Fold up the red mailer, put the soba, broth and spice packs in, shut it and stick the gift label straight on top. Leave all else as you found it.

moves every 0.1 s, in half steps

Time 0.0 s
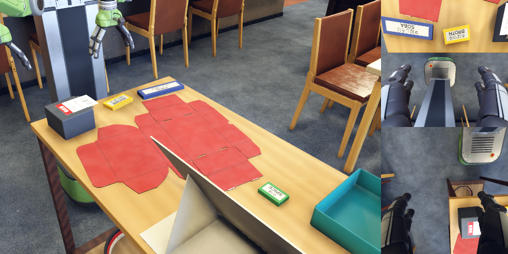C534 R355624510500600500577500564126t518426647i518574647m482574647r482426647e355589582 L432624562500600500423500436126t518574647i518426647m482426647r482574647e431587635

R499498503 L501498502
B500502498
B500509494
R502498504 L500500504 B501518489
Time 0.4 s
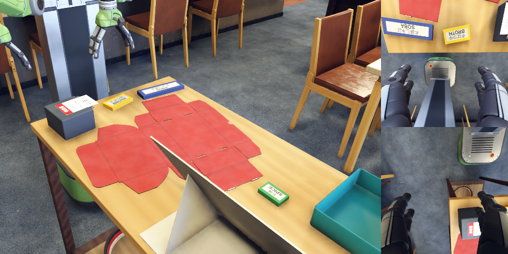C534 R354625512500600501578499563126t518426647i518574647m482574647r482426647e356589584 L432624562500600500422500437126t518574647i518426647m482426647r482574647e432587635

B502528483
B502536477
B502544471
B503551467
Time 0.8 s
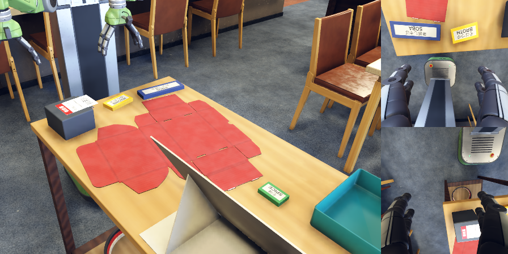C534 R358624522500600500581500558126t518426647i518574647m482574647r482426647e364589594 L439624568500600500419500442126t518574647i518426647m482426647r482574647e443587641

B504557464
B505562461
B505566458
B505569455
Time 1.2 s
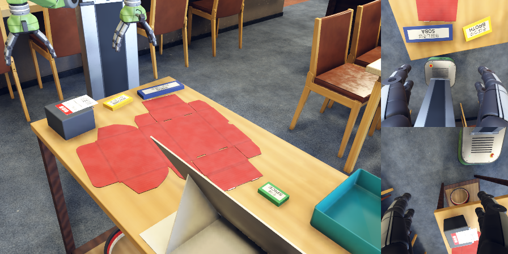C534 R367624543500600500588500547126t518426647i518574647m482574647r482426647e379589611 L453624577500600500412500453126t518574647i518426647m482426647r482574647e464587648

B506570454
B506570455
B505570455
B505568456
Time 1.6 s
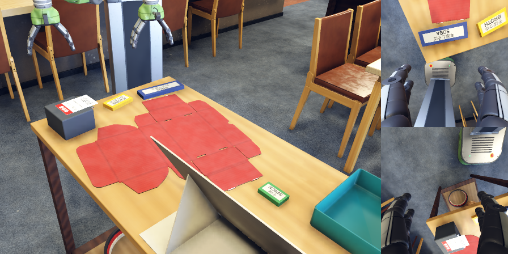C534 R378624563500600500594500534126t518426647i518574647m482574647r482426647e400589628 L468624585500600500406500466126t518574647i518426647m482426647r482574647e489587653

B505564459
B504559462
B503554465
B503548469
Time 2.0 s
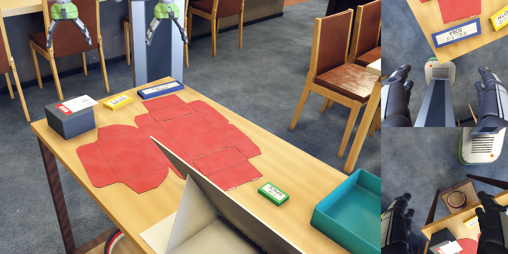C534 R389624576500600500597500525126t518426647i518574647m482574647r482426647e419589641 L481624589500600500403500475126t518574647i518426647m482426647r482574647e511587655

B503540474
B502532480
B501523485
B501514491
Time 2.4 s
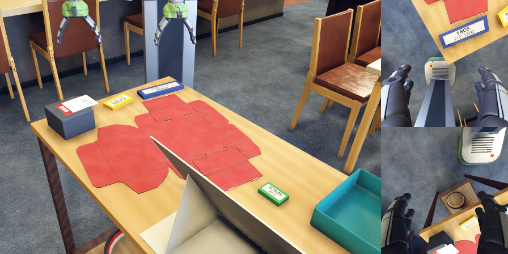C534 R397624584500600500598500518126t518426647i518574647m482574647r482426647e431589646 L489624591499600500402499482126t518574647i518426647m482426647r482574647e523587655

B501506496
B502505496
B505509491
B509517485
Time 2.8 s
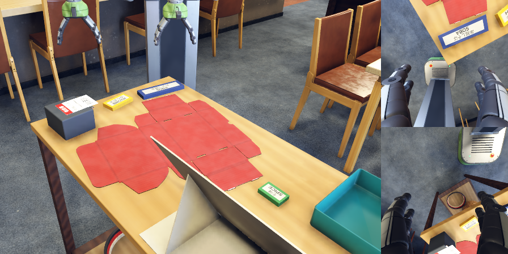C534 R396624585501600500599499517126t518426647i518574647m482574647r482426647e433589647 L489624591500600500401500483126t518574647i518426647m482426647r482574647e526587654

B513524479
B517531474
B521537468
B524542463
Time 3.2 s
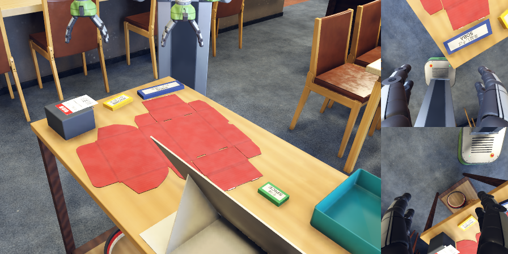C534 R405624588500600500600500508126t518426647i518574647m482574647r482426647e444589646 L497624585500600500400500492126t518574647i518426647m482426647r482574647e537587646

B527546459
B530551455
B533554451
B534557448
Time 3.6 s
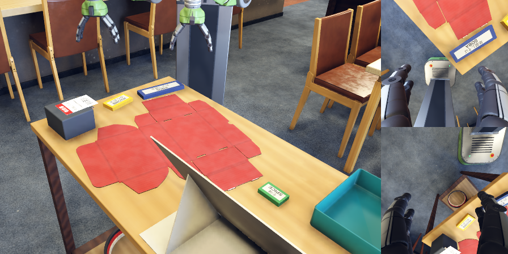C534 R415624590500600500600500494126t518426647i518574647m482574647r482426647e462589643 L506624575500600500400500506126t518574647i518426647m482426647r482574647e553587631

B536560447
B537562445
B537562444
B537562445
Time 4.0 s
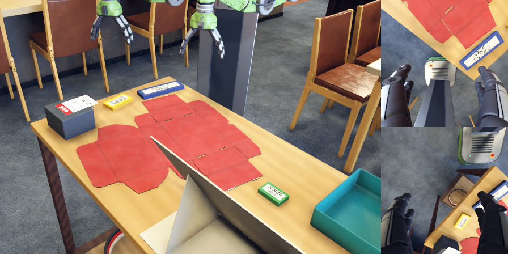C534 R428624591500600500597500478126t518426647i518574647m482574647r482426647e483589635 L516624561500600500403500522126t518574647i518426647m482426647r482574647e571587608

B537561445
B536560446
B534558448
B532555451
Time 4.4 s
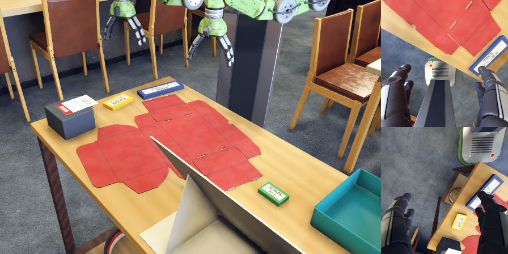C534 R441624590500600500593500463126t518426647i518574647m482574647r482426647e502589625 L523624546500600500407500537126t518574647i518426647m482426647r482574647e585587584

B530551455
B528547458
B524542463
B521537467
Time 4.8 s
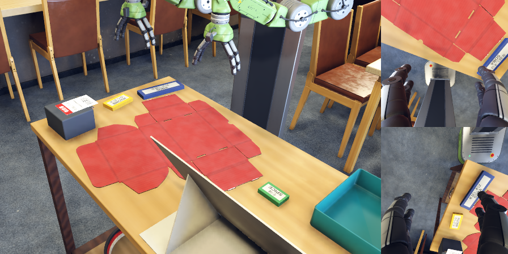C534 R451624587500600500588500452126t518426647i518574647m482574647r482426647e516589615 L527624534500600500412500548126t518574647i518426647m482426647r482574647e593587564

B518531472
B514525478
B510518484
B506511490
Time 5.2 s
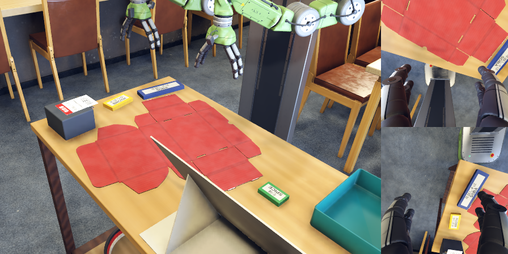C534 R455624586500600500584500446126t518426647i518574647m482574647r482426647e523589608 L528624528500600500416500554126t518574647i518426647m482426647r482574647e596587552

B503505496
hold
hold
hold
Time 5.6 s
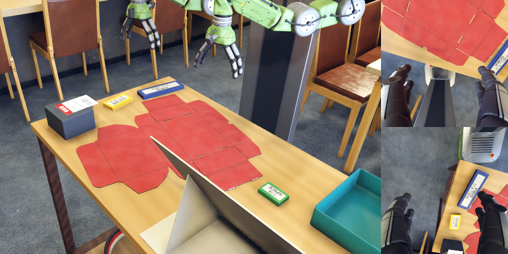C534 R455624586500600500584500446126t518426647i518574647m482574647r482426647e524589607 L527624528500600500416500554126t518574647i518426647m482426647r482574647e597587551

hold
hold
hold
hold
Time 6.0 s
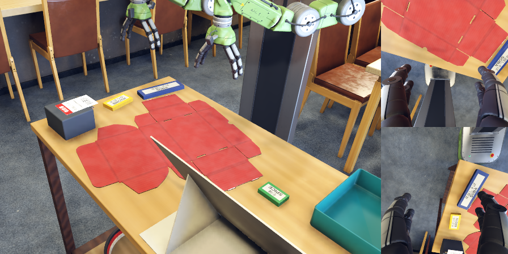C534 R455624586500600500584500446126t518426647i518574647m482574647r482426647e524589607 L528624528500600500416500554126t518574647i518426647m482426647r482574647e597587551

hold
L503498501
R503488501e500490500 L503488501e500490500
R503470501e500472500 L503472501e500474500
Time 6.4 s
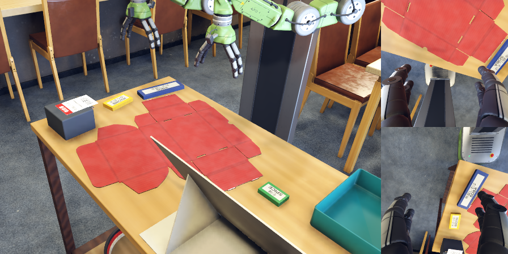C534 R455622586500600500584500446126t518426647i518574647m482574647r482426647e524588607 L527622528500600500416500554126t518574647i518426647m482426647r482574647e597586551

R503456501e500458500 L503458501e500458500
R503450501e500452500 L503452501e500452500
R503452501e500454500 L503452501e500454500
R503462501e500464500 L503462501e500464500
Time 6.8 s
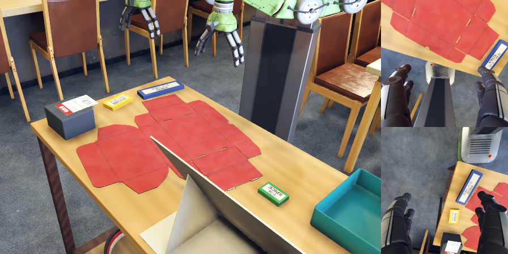C534 R455613586500600500584500446126t518426647i518574647m482574647r482426647e524578607 L527612528500600500416500554126t518574647i518426647m482426647r482574647e597577551

R502478499e500480500 L503480501e500480500
hold
hold
hold
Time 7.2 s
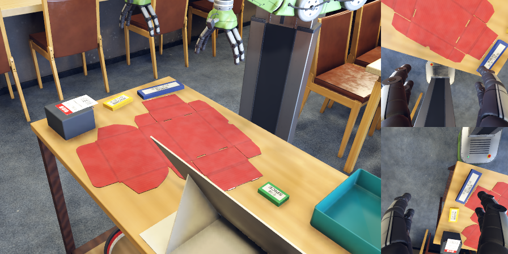C534 R455611586500600500584500446126t518426647i518574647m482574647r482426647e524576607 L527611528500600500416500554126t518574647i518426647m482426647r482574647e597574551

hold
hold
B505500500
B517499501
R501500497 B528499502
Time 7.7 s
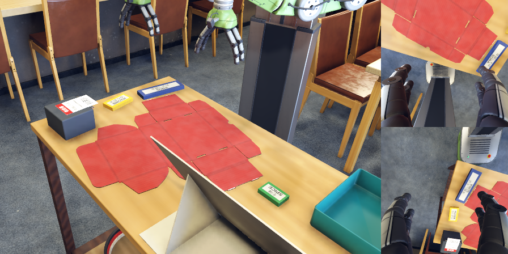C534 R454610584500600499584500446126t518426647i518574647m482574647r482426647e522576605 L527610527500600500416500554126t518574647i518426647m482426647r482574647e595574548

B531499502
B524499502
B512499501
L509494509
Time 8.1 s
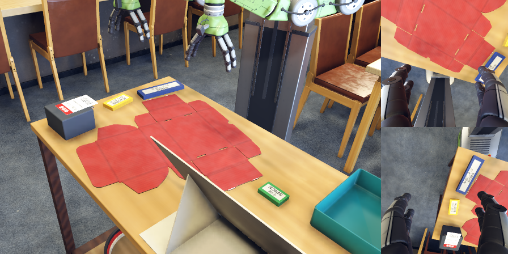C534 R446612572501600501585500447126t518426647i518574647m482574647r482426647e516576596 L519612515501600501415500553126t518574647i518426647m482426647r482574647e590574540

hold
hold
hold
hold
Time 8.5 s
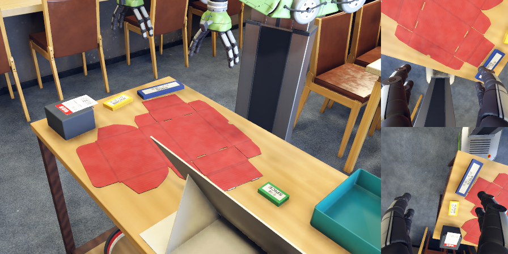C534 R449610576500600499585500447126t518426647i518574647m482574647r482426647e517576597 L522610519500600499415500553126t518574647i518426647m482426647r482574647e590574541

hold
hold
hold
hold
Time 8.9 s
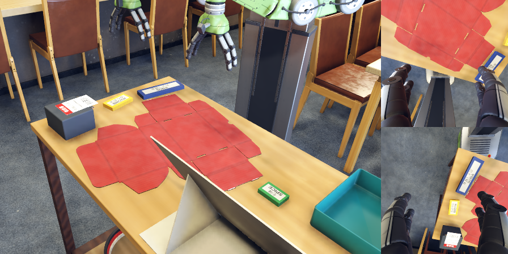C534 R447611574500600500585500447126t518426647i518574647m482574647r482426647e516576597 L520611517500600500415500553126t518574647i518426647m482426647r482574647e590574540

hold
L502500499
hold
hold
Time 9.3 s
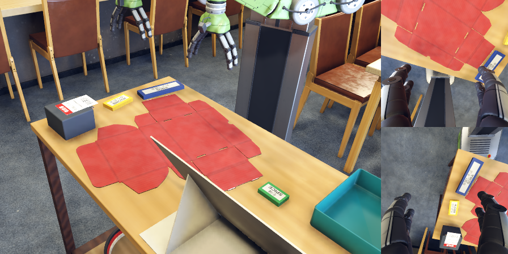C534 R448611575500600500585500447126t518426647i518574647m482574647r482426647e516576597 L521611517500600500415500553126t518574647i518426647m482426647r482574647e590574540

hold
R503498501
hold
hold
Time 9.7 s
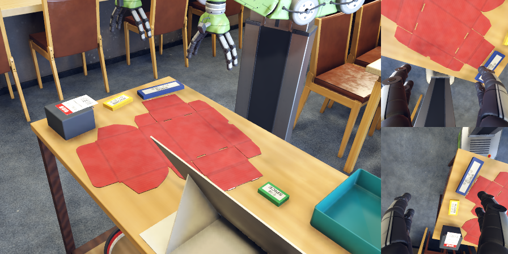C534 R448611575500600500585500447126t518426647i518574647m482574647r482426647e516576597 L521611517500600500415500553126t518574647i518426647m482426647r482574647e590574540

hold
hold
Rt500494497i500506497m500506497r500494497
Rt500485491i500516492m500516492r500484492
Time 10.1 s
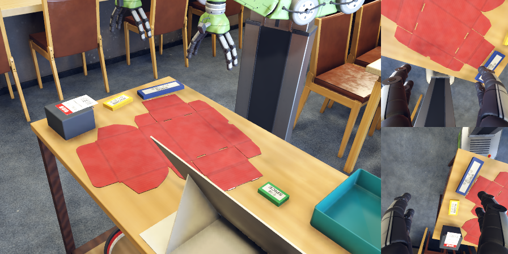C534 R448611574500600500585500447126t518426647i518574647m482574647r482426647e516576597 L521611517500600500415500553126t518574647i518426647m482426647r482574647e590574540

Rt500478485i500524486m500524486r500476486
Rt500478484i500523485m500523485r500477485
Ri500515489m500515489r500485489
Rt500495495i500507494m500507494r500493494
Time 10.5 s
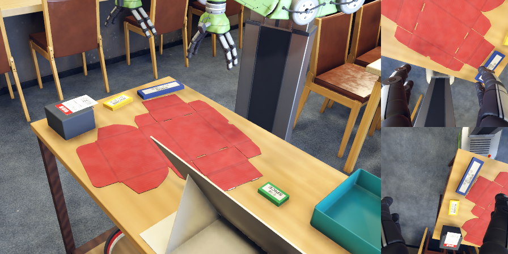C534 R448611575500600500585500447126t518401630i518598633m482598633r482402633e516576597 L521611517500600500415500553126t518574647i518426647m482426647r482574647e590574540

Rt500499498
hold
R504500494500496500500t500503502i500496502m500496502r500504502 L507500496500494500500t500497500i500503500m500503500r500496500
R507510468500478500500t500505504i500494503m500494503r500506503 L521506479502470499500t500491500i500509500m500509500r500491500
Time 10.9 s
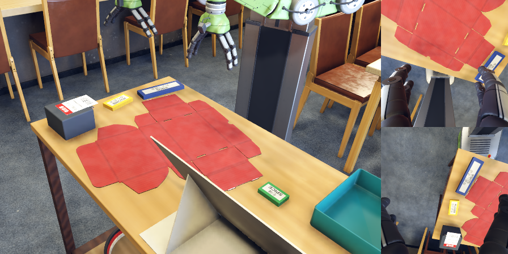C534 R448611574500600500585500448126t518399628i518601630m482601630r482399630e516576597 L521611517500600500415500552126t518573647i518427647m482427647r482573647e590574540

R509522442500460500500 L533512462503446501500t500488500i500512500m500512500r500488500
R510528426500448500500t500501500i500499500m500499500r500501500 L538514455503436501500t500490500i500511500m500511500r500489500
R511530419498444501500t500502501i500499500m500499500r500501500 L540514454504436500500t500493500i500511500m500511500r500489500
R513532418498444501500 L540514454504436498500t500494500i500511500m500511500r500489500
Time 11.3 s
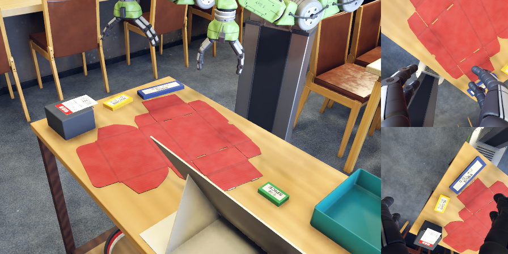C534 R449617559501600501598499480126t518403630i518595633m482595633r482405633e514579593 L528614508499600503401499511103t518560647i518441647m482441647r482559647e593578538

R513530418498444501500 L540514454504436498500t500495500i500511500m500511500r500489500e515508490
R512530420498442501500i500502499m500502499r500498499e492508484 L539514456504436498500t500494500i500511500m500511500r500489500e516506492
R515530421498442501500i500502499m500502499r500498499 L539514456504436498500t500493500i500511495m500511495r500489495e516506492
R519528421498442501500 L540516454504436498500t500492500i500511491m500511491r500489491e513506491
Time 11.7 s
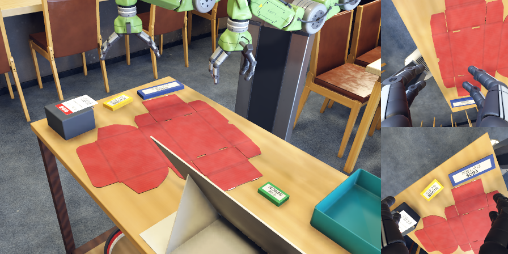C534 R452624542501600501597499523126t518405631i518595633m482595633r482405633e511581586 L536617498498600505407500463081t518552647i518455646m482455646r482545646e597580536

R523528424496444502500e496506482 L538514455504436498500t500491499i500512485m500512485r500488485e512504492
R529528428496444502500 L538514455504434498500t500491495i500512488m500512488r500489488e511502490
R534528432498444501500e502500486 L538514455504434498500t500491492i500511493m500511493r500489493e510506488
R539528434498442501500 L539514456504436498500t500491489i500511498m500511498r500490498e507506488
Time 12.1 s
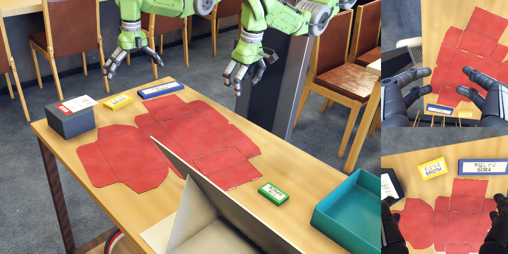C534 R457631526500600501580499561126t518405632i518596633m482596633r482404633e510581580 L544621488496600508435503424054t518540642i518471631m482471631r482530631e599581534

R542526435498442501500e502500486 L539512456504436498500t500488488i500506499m500506499r500494499e507504488
R546526440498444501500 L539516456505436497500t500490492i500505500m500505500r500495500e506502486
R551526441498444501500 L538514455505436497500t500492496r500497500e506500484
R555524444498442501500e507502488 L538514455504436498500t500494499i500502500m500502500e506502484
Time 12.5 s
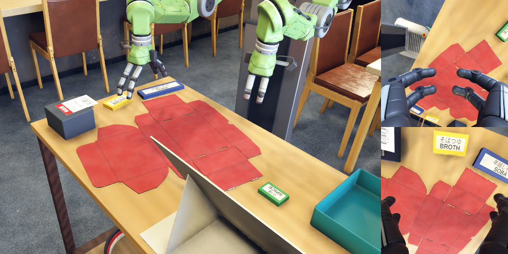C534 R467637512500600501547499588126t518405632i518596633m482596633r482404633e512581575 L552624478494599509478508403034t518528631i518478631m482478631r482522631e601582532

R559524447497442499500 L538514455504436498500t500495500
R561522448497442499500 L539514456505436497500t500496499i500501499m500501499r500499499
R564524449498444501500 L539514456505436497500t500496499i500504498m500504498r500496498
R567524450498444501500 L536514456506436499500t500498500i500501500m500501500r500499500
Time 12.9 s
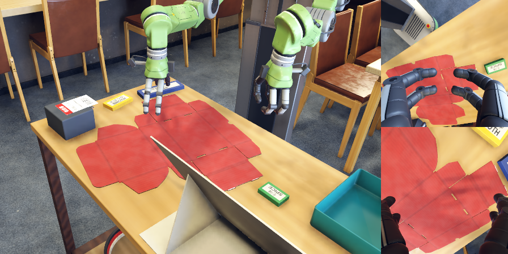C534 R480642500500600500506500600126t518405632i518596633m482596633r482404633e515581569 L560627468490599510525512404026t518522630i518479630m482480630r482521630e602584527

R566524452500444500500 L536514456506436499500t500499499i500502499m500502499r500498499
R566522452499444498500 L539512456507436496500t500500501i500498501m500498501r500502501
R561520452497446499500 L537512457507436496500
R551518459497454499500 L535514458506438499500
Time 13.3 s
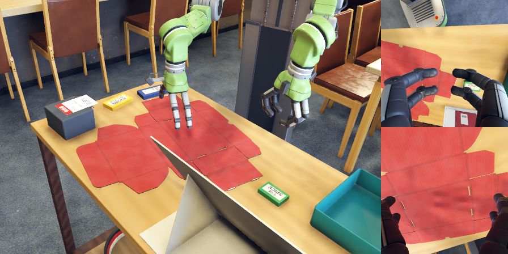C534 R494647489500600501465499594126t518405632i518596633m482596633r482404633e518581563 L567630458487599510567516428025t518521631i518480630m482480630r482520630e603588521

R540514472498466501500 L532512464504446500500
R522506487498482501500 L519506480502468499500
Re502524495
R499498503499500498500
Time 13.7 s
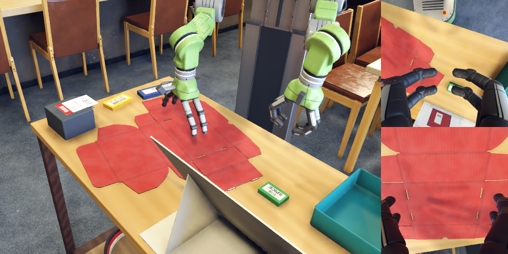C534 R499649485499600500450499586126t518405632i518596633m482596633r482404633e520582560 L572632453485598509583518448026t518521631i518479631m482479631r482521631e604590518

hold
hold
hold
hold
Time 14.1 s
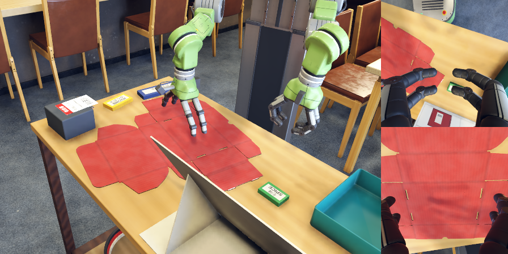C534 R499649485500600500450500587126t518405632i518596633m482596633r482404633e519582560 L571632453485598509583518447026t518521631i518479631m482479631r482521631e604590519

L502498504
hold
hold
hold
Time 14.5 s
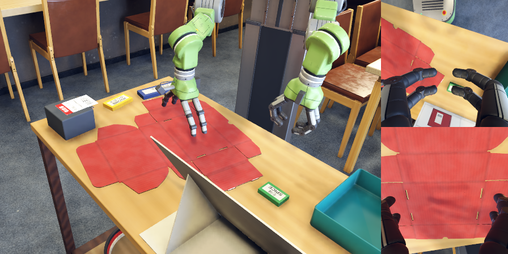C534 R499649485500600500450500587126t518405632i518596633m482596633r482404633e519582560 L572632453485598509583518447026t518521631i518479631m482479631r482521631e604590519

R499526503
R499554503
R499566503
R498562501498502501500
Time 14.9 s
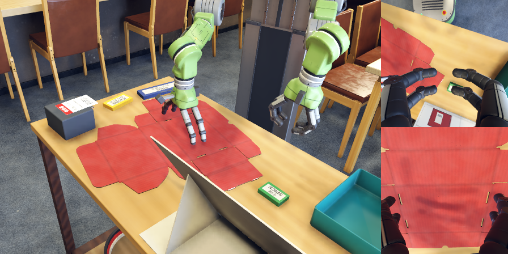C534 R499659485500600501450499587126t518405632i518596633m482596633r482404633e519585559 L571632453485598509583518447026t518521631i518479631m482479631r482521631e604590519

R498550501
R501534502
R501516502
R502506504
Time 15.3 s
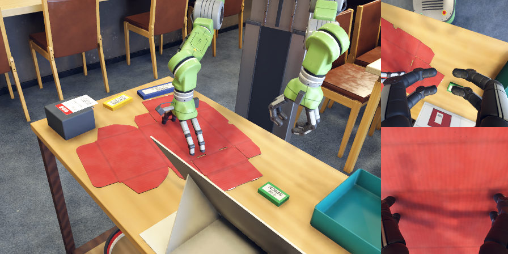C534 R499667485500600500451500587126t518405632i518596633m482596633r482404633e519587558 L571632453485598509583518447026t518521631i518479631m482479631r482521631e604590519

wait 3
R500504504
hold
R500506504
hold
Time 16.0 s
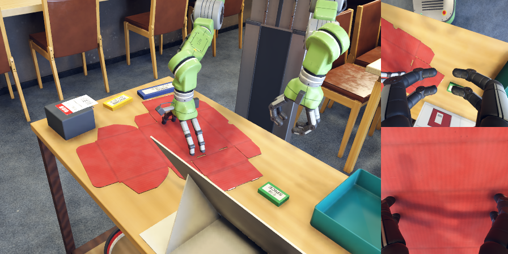C534 R499667485499600500451500587126t518405631i518596632m482596632r482404632e519587558 L572632453485598509583518447026t518521631i518479631m482479631r482521631e604590519

hold
R503506505500502500500
R521506512500508500500
R541506520499518498500
R552506528500524500500
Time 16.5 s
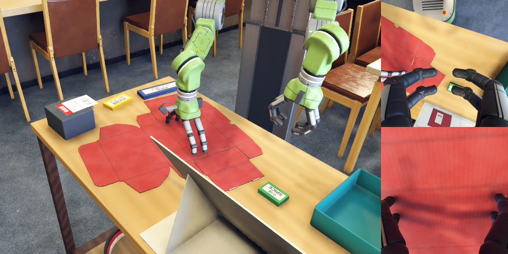C534 R502667486499600499456500590126t518405631i518596632m482597632r482404632e521589560 L571632453485598509583518447026t518521631i518479631m482479631r482521631e604590519

R554508534502524499500
R552508537501526497500m500498501
R547508537499528498500
R536508532500532500500i500499501r500501501
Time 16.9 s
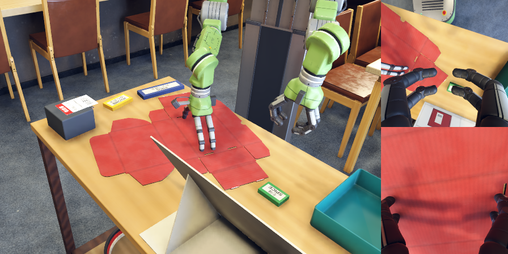C534 R513667492499600499474500596126t518405631i518596632m482596632r482403632e525592568 L572632453485598509583518447026t518521631i518479631m482479631r482521631e604590519

R526508525500536500500
R524508513499540498500r500502501
R526508503499538498500i500498501
R519508502499524498500t500501501i500496503m500496503r500504503
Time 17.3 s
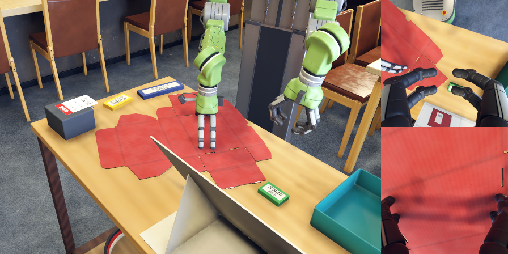C534 R518667494499600500499500600126t518405631i518597632m482596632r482404632e527593570 L571632453485598509583518447026t518521631i518479631m482479631r482521631e604590519

Rt500504503i500492506m500492506r500507505
Ri500493505m500492505r500506504
Rt500503502m500493504
R505510506t500502501i500495503m500494503r500504503
R524512513t500501501m500496503r500503502
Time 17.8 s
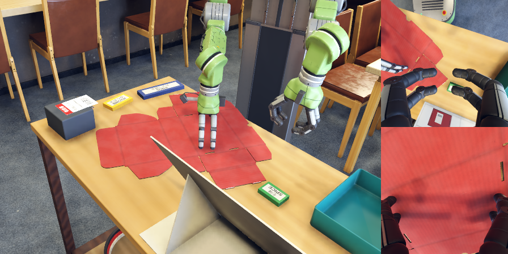C534 R519667494500600500502500600126t518406633i518596633m482595633r482405633e527593570 L571632453485598509583518447026t518521631i518479631m482479631r482521631e604590519

R545514520i500496502m500497502
R558514527i500498501m500498501r500502501 L501498502
R556514528500504500500t499500500m500499501
R536516523500514500500i500499501r500502501
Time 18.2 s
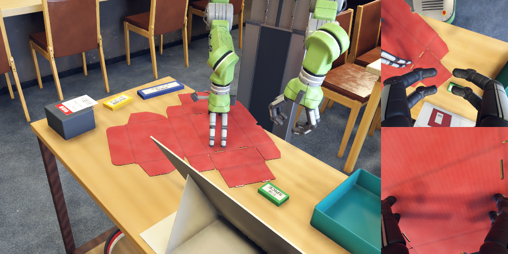C534 R529667497500600500504500600126t518406633i518595633m482595633r482404633e530594574 L572632453485598509583518447026t518521631i518479631m482479631r482521631e604590519

R514516515499526498500
R503516512499532498500t501500500m500499501r500501501
R501516511500536500500
R502516513500536500500i500498501
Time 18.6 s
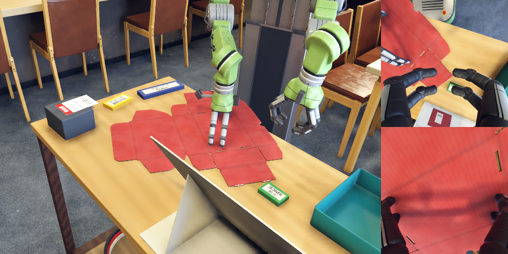C534 R531667498500600500523500597126t518405632i518597632m482597632r482404632e531595575 L572632453485598509583518447026t518521631i518479631m482479631r482521631e604590519

R502516513500534500500t500502501i500497502m500496502r500503502
R501514511500524500500i500496503m500495503r500504503
Rt500503502i500496503
Ri500495504m500495504r500506504
